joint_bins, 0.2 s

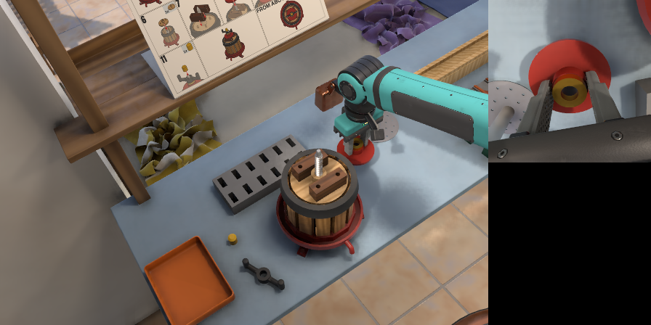R joints -17 6 102 0 72 6, 681 186 71, 0 0 -100, -19 98 0, 38. Camera 77 583 989, 59 -11 -80, -35 -93 -13

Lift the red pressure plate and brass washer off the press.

128 130 133 128 120 128 0
